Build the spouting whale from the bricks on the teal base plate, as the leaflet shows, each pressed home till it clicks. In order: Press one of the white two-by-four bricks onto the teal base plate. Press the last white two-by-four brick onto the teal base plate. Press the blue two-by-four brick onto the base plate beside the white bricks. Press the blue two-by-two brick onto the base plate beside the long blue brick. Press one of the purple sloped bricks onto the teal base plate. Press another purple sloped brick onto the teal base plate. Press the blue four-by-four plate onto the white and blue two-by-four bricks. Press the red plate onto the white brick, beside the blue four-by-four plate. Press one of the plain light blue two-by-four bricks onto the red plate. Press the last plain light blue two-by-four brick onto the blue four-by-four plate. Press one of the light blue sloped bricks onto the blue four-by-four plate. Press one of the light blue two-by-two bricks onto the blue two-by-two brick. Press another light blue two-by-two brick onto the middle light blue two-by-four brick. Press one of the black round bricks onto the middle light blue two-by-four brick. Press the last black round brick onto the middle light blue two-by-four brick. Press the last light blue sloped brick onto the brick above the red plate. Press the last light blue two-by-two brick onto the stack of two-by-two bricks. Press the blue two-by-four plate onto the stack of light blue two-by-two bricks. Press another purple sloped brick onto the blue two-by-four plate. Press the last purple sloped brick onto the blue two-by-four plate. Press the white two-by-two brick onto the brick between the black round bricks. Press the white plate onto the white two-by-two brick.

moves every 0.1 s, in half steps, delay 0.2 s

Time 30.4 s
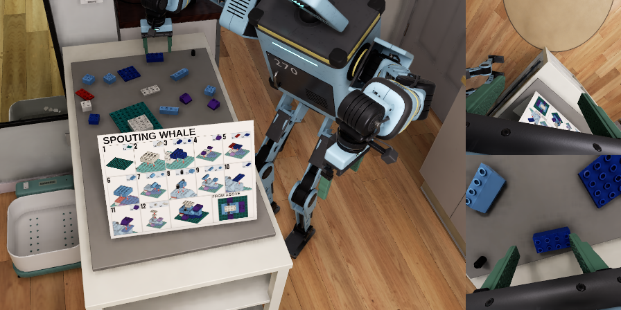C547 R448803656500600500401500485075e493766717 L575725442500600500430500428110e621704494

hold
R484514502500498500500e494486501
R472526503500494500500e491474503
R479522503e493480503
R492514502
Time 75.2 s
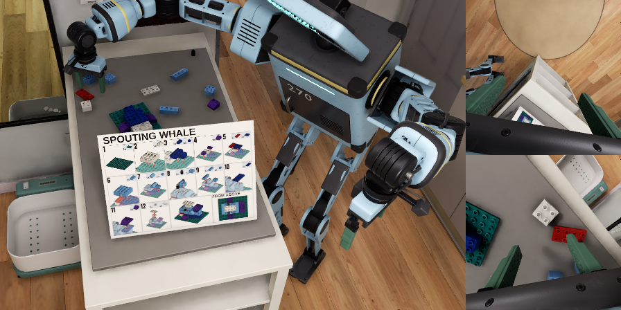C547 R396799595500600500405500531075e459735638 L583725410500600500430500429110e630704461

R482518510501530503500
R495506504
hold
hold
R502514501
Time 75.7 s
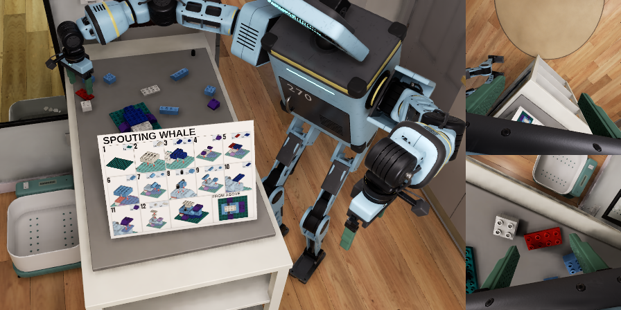C547 R387803600500600500421500561075e457737630 L583725410500600500430500429110e630704461

R504526505
R506532506
R506530506
R503526502
R502524501
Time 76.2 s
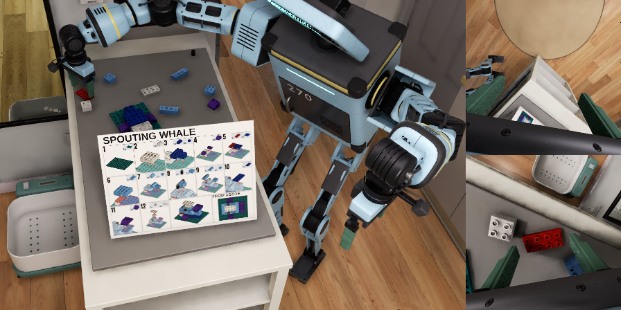C547 R388808601500600500420500560075e457739631 L583725410500600500430500429110e630704461

R501514498
hold
R500500500
R499500502500502500460
R500500500500500500460
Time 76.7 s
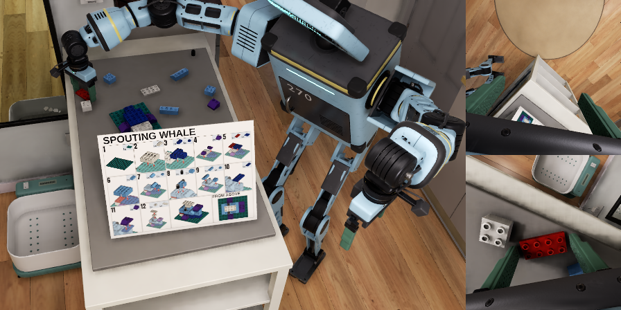C547 R388813601500600500420500560075e457740631 L583725410500600500430500429110e630704461

R500500500500500500460
R500500500500500500490
R500500500500500500490
R500500500500500500490
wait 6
R501474498
R505448496500496500500
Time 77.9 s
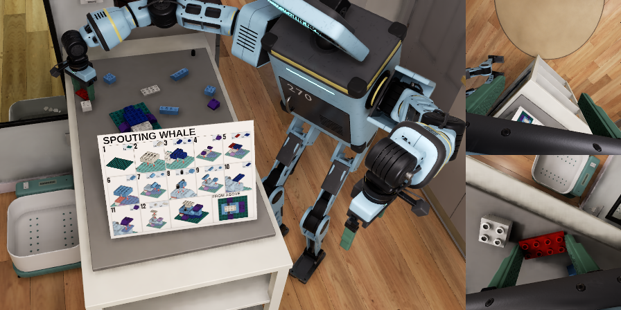C547 R388813601500600500421500561062e457740631 L583725410500600500430500429110e630704461

R519436486498484499500e507482526
R535442475500472500500
R550458463500464500500
R561474454501462498500
R565488451499462497500
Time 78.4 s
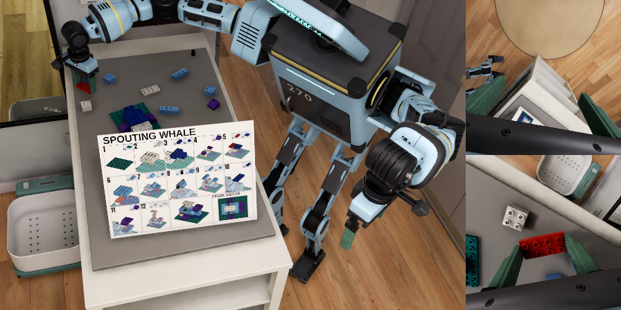C547 R392801598499600500414500551062e459737637 L583726410500600500430500429110e630704461

R566494450499462497500
R566496452498464499500
R566498452498464499500
R566498450500462500500
R566498450501462498500
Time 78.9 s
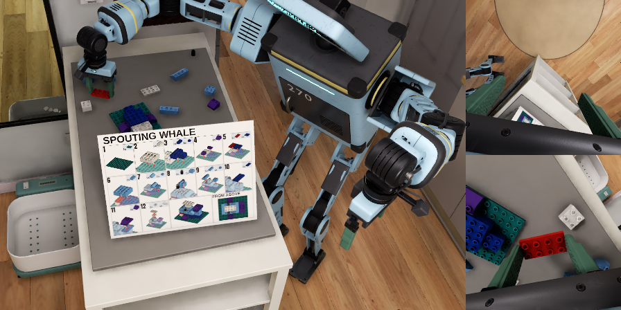C547 R411796584500600500401500515062e461735643 L583725410500600500430500429110e630704461

R567498448499464497500e497500493
R566498450498464499500
R565500451500464500500
R566500450500462500500
R565506451499462497500
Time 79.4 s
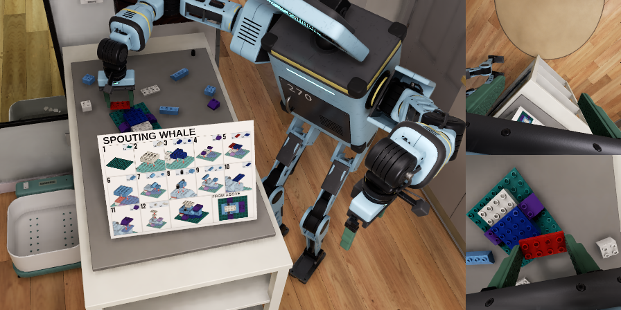C547 R427796572500600500401500484062e461734641 L583725410500600500430500429110e630704461

R560514455499464497500
R540524471500470500500
R521530485500476500500
R508520495498488499500
R501506498498496499490
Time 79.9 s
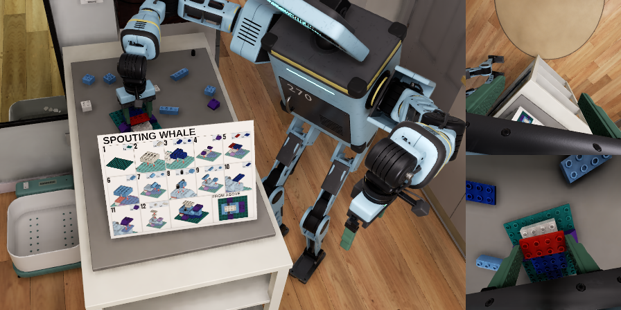C547 R443800560500600501413500450056e459732634 L583726410500600500430500429110e630704461

R500500500500500500490
R500500500500502500490
hold
R499500502500500500500
hold
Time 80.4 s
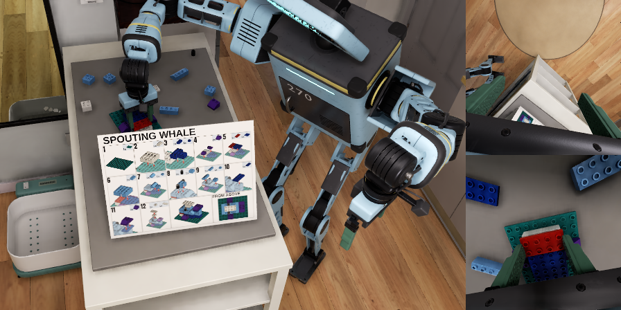C547 R444802559500600500415500447056e459732634 L583725410500600500430500429110e630704461

hold
hold
R502502501
R501504503
R501508503
R499508502
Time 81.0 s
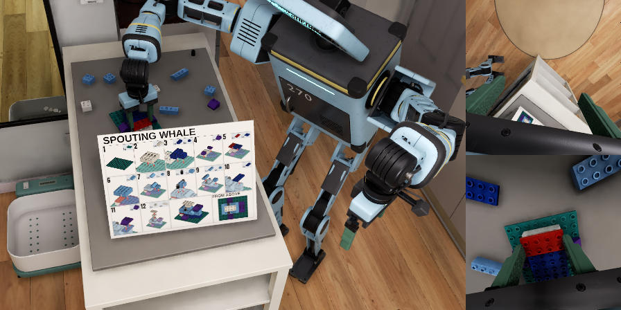C547 R444802559500600500415500447056e459732634 L583725410500600500430500429110e630704461

R497506501
R497504501
R500504500
R502504501
R503504502
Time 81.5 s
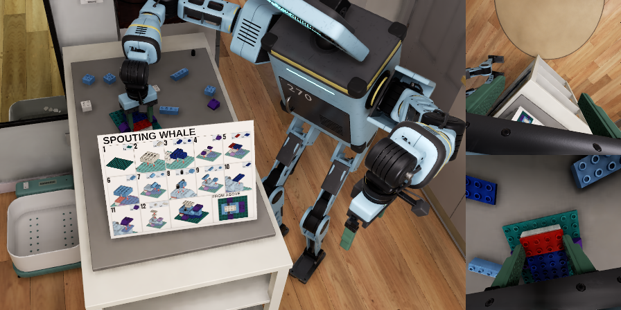C547 R443803560500600500415500447056e459733634 L583725410500600500430500429110e630704461

R505506503500500500500
R502522501
R500538500e494516494
R500538500
hold
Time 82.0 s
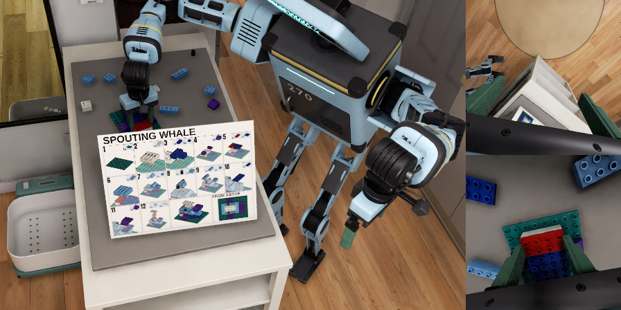C547 R444805560499600499415499447056e459733635 L584725410500600500430500429110e630704461

hold
hold
R500518500
R500504500501500498510
R500500500
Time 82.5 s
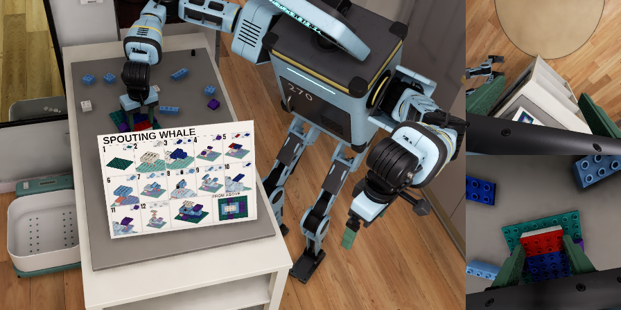C547 R444805560499600499415499447056e458734634 L584726410500600500430500429110e630704461

hold
hold
hold
R500498500
hold
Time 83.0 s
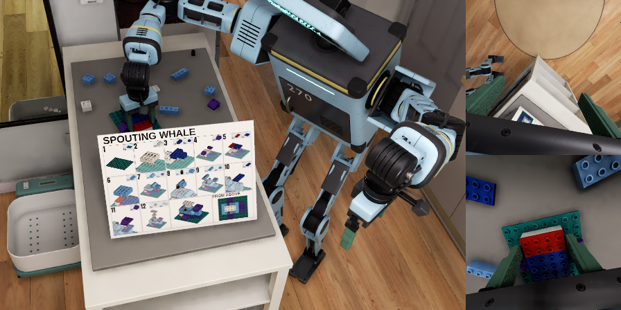C547 R444805560500600500415500447066e458734634 L584725410500600500430500429110e630704461

hold
hold
R514486490500512500500
R529472478500526500509
R550472463500538500500
R566480452500544500500
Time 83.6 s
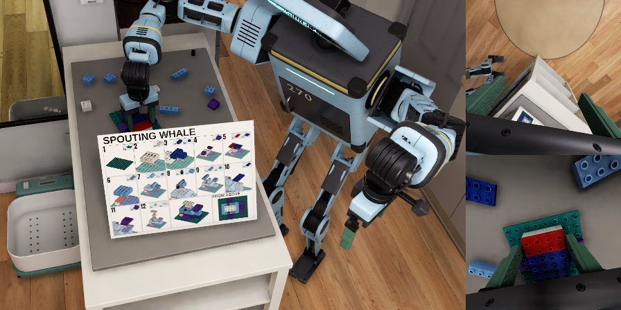C547 R445803559500600500413500450066e458733634 L583725410500600500430500429110e630704461

R576490445500546500500
R577496443500546500500e495486437
R577498443500546500500
R580498442500548500500
R580500442500548500500
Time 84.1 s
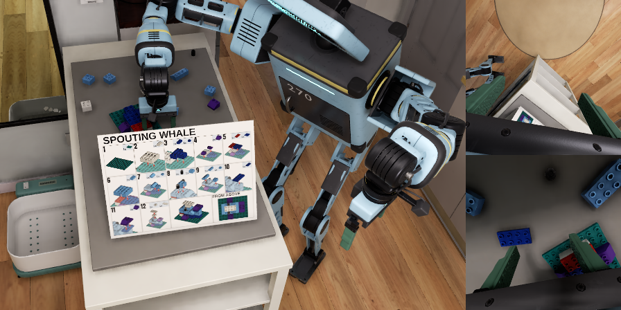C547 R462799547500600500401500488075e457728622 L583725410500600500430500429110e630704461

R580502442499546502500
R574506448500546500500e512488427
R565512454498548499500e512500434
R546522465498548499500
R529526478498544499500
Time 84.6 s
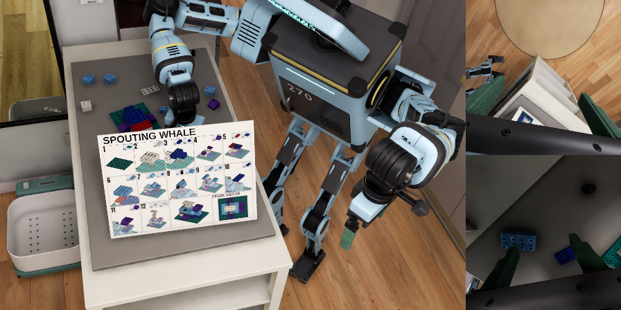C547 R483799531499600501405499531075e459723601 L583725410500600500430500429110e630704461

R514518490500528500500
hold
hold
hold
hold
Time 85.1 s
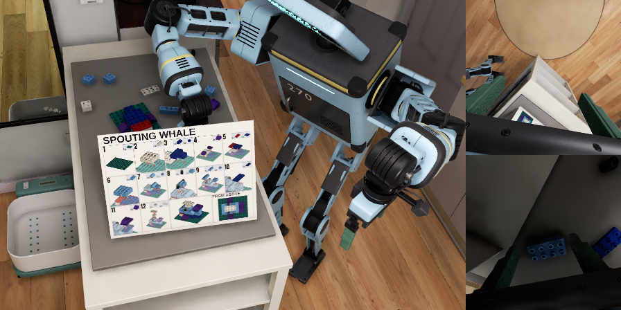C547 R491804526500600500418500558075e461723592 L583725410500600500430500429110e630704461

R506506509
R511514519500498500500
R514518523
R511516519500498500500
R508512510500498500500
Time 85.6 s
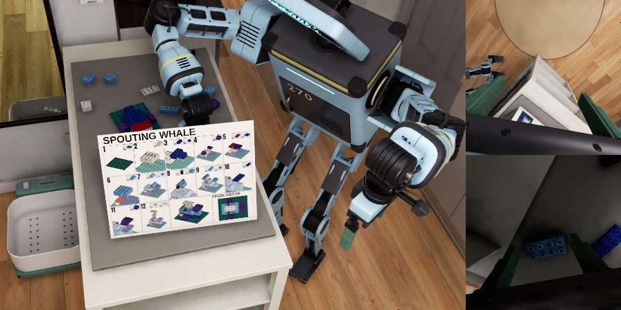C547 R492805528500600500418500557075e460724593 L583726410500600500430500429110e630704461

R502512504
R502520501
R502526501
R500518500
hold
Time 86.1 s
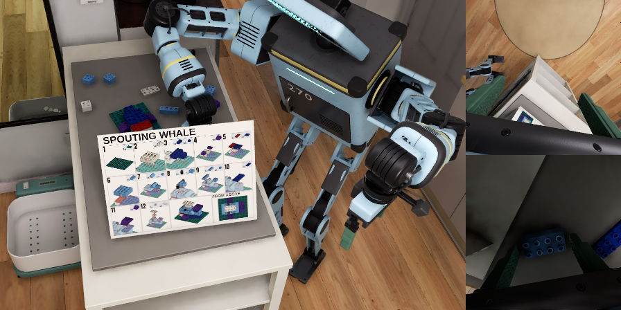C547 R493809530500600500417500556075e460725594 L583725410500600500430500429110e630704461

hold
R500500500500500500460
R500500500500500500460
R500500500500500500460
R500500500500500500460
R500500500500500500490
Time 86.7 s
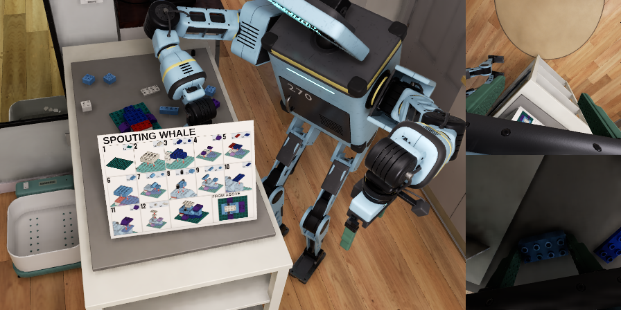C547 R493812530500600500417500556063e460726593 L583725410500600500430500429110e630704461

R500500500500500500490
R500500500500500500490
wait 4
R500476500
R496450502500496500500e500480519
R478434512498482499500e496482540
R458436525500466500500
R436452537500456500500
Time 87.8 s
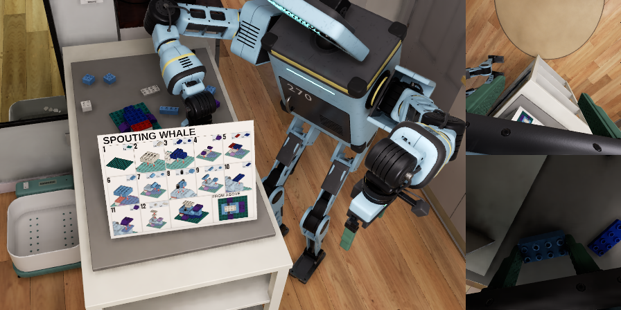C547 R493805531500600500416500554062e460724595 L583726410500600500430500429110e630704461

R423476546501454498500
R414486549501452498500e491518580
R414494549502452501500e494524572
R414498552502452501500e498522570
R415496550500452500500e501522565
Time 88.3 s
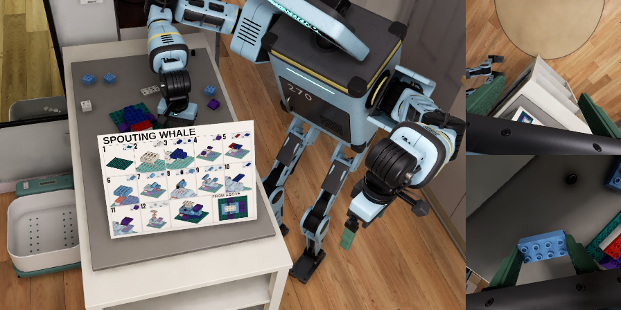C547 R474795542501600500401501515062e458723614 L583726410500600500430500429110e630704461

R415500550500452500500
R416504548500452500500
R426508545502452501500
R438514536502454501500
R461522520500462500500
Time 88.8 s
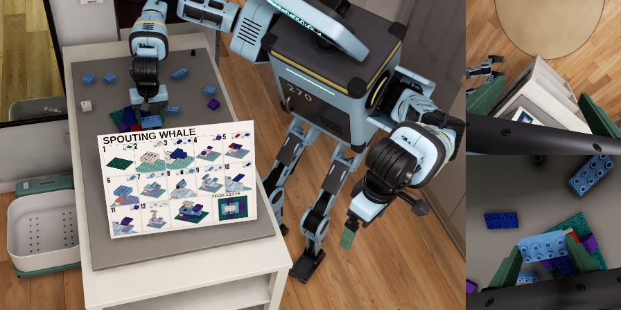C547 R449796557501600500406501467062e459730633 L583725410500600500430500429110e630704461

R482528510500472500500
R495520504499484502500
hold
hold
hold
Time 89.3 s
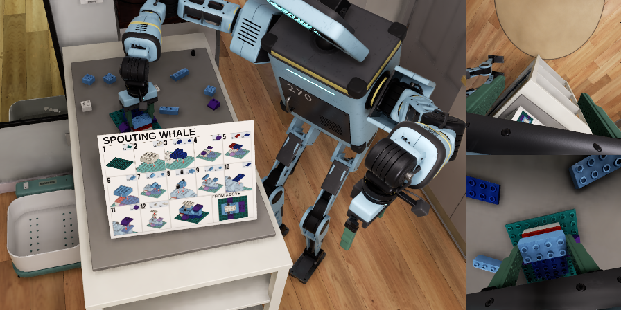C547 R444800560500600500415500447062e459732635 L583726410500600500430500429110e630704461

R500502500
R500506500
R502510501
R502510501
R499508502
hold
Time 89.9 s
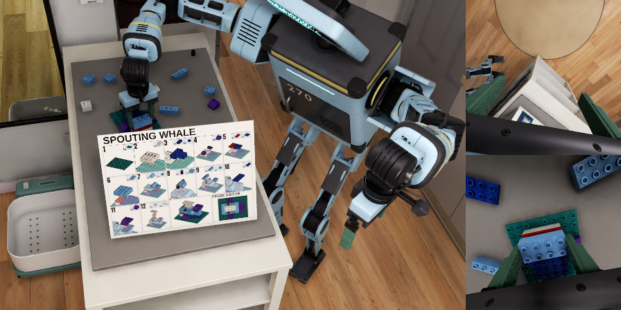C547 R444801560500600500415500447062e459733635 L583725410500600500430500429110e630704461

R497502501
R498502496
R500502496
R504504498
R504520500
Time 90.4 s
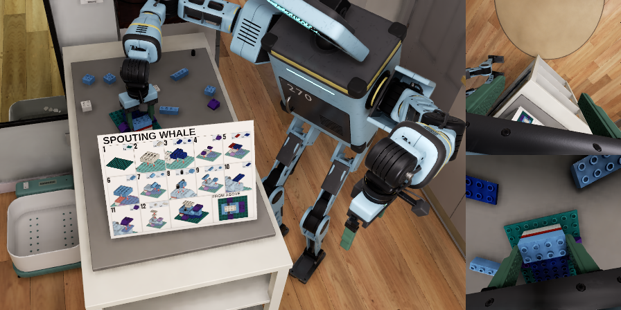C547 R444802560500600500415500448062e459733635 L583725410500600500430500429110e630704461

R502534501501500498500
R501536503
hold
hold
hold
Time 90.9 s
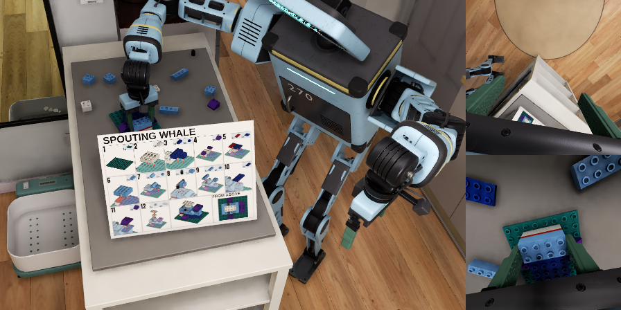C547 R444803559499600499415499448062e459733634 L584725410500600500430500429110e630704461

R501516503
R501504503502500497510
R502502501
R502500501
hold
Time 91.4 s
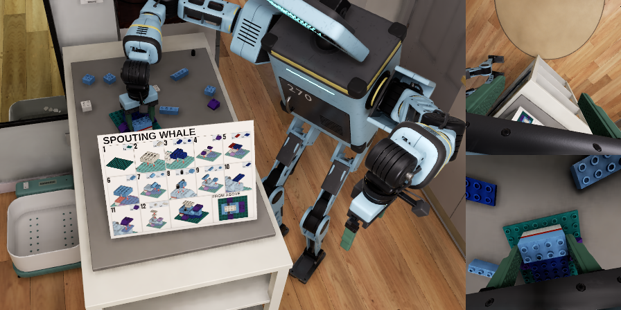C547 R444804560500600500415500448071e459733634 L583726410500600500430500428110e630704461

hold
hold
hold
hold
hold
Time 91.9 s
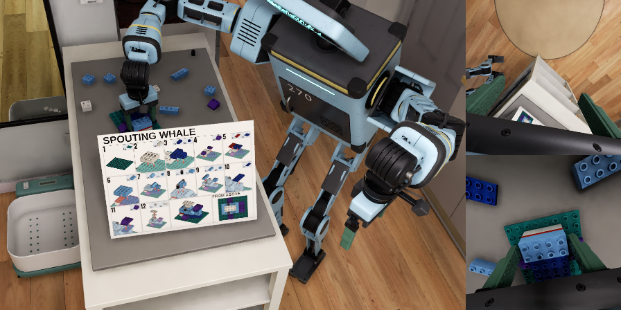C547 R444803560500600500415500448072e459733634 L583725410500600500430500429110e630704461

R499476497500498500500
R496452488500496500503e499494497
R488452459500492500500e496484466
R480470428500488500500e491476425
R474490407500486500500e491484404
R474508404500484500500
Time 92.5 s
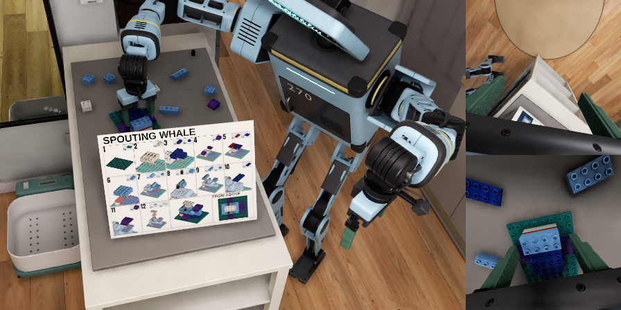C547 R443796556500600500417500445075e458731631 L583725410500600500430500429110e630703461

R475524410500484500500
R479534422499484502500
R484540447499484502500
R491538470499486502500
R496524488
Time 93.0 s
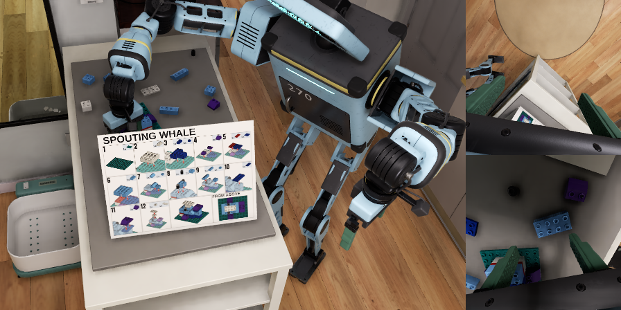C547 R436800531500600501426501432075e457731602 L583726410500600500430500429110e630704461

R499508497500496500500
hold
hold
R499518502
R501534503
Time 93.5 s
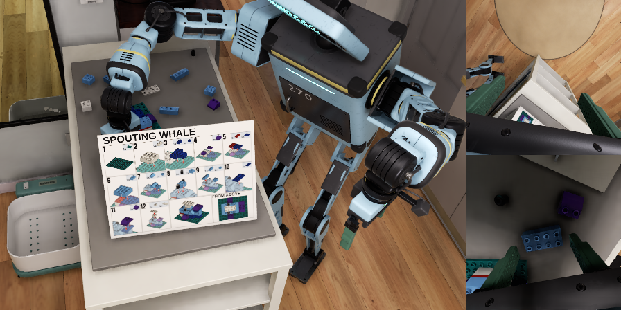C547 R435804528500600501430500428075e457732600 L583725410500600500430500429110e630704461

R501538503
R499528502
R499516502
hold
R500500500
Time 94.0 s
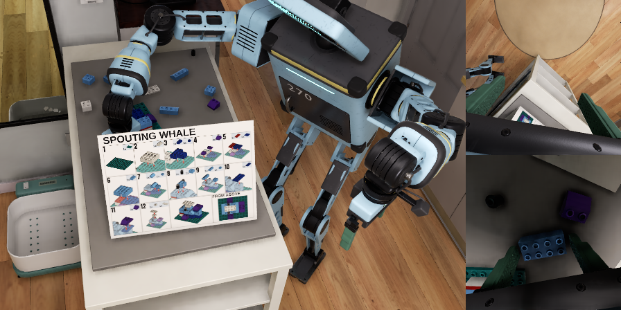C547 R435811528500600500430500428075e457735599 L583725410500600500430500429110e630704461

R500500500500502500460
R500500500500502500460
R500500500500500500460
R500500500500500500490
R500500500500500500490
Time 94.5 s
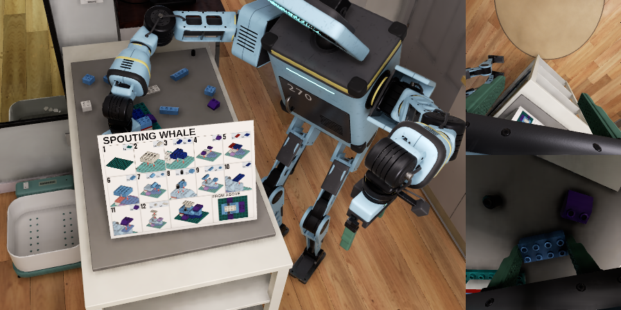C547 R435811529500600500430500429062e457735599 L583725410500600500430500429110e630704461

R500500500500500500490
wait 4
R500474500
R501446503
R503424521498506499500
R506422542500512500500
R508436569500514500500e497478582
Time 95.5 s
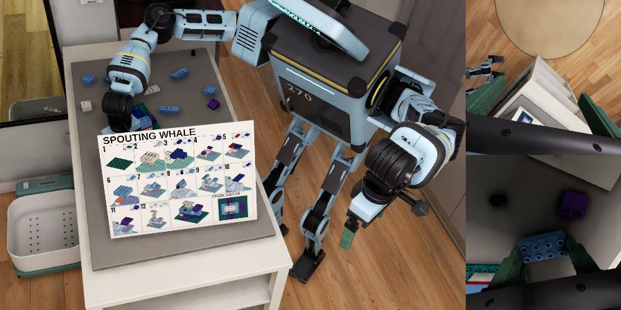C547 R435805529500600500430500429062e457732601 L583725410500600500430500429110e630704461

R509458589500514500500e498494599
R510476602500516500500
R513486601501516498500
R513500594501514498500
R509508578501512498500
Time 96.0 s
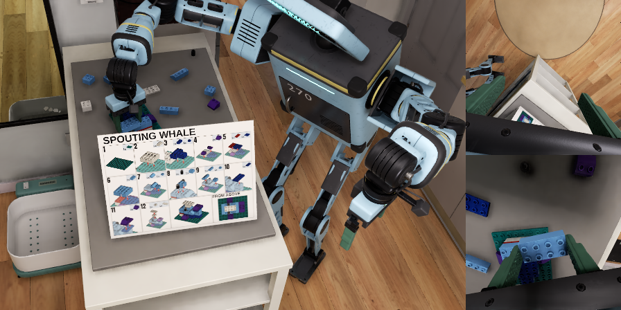C547 R437791548499600499421499438062e457728623 L583725410500600500430500429110e630703461

R504520553501512498500
R502528527500510500500
R500520507
R502508501
hold
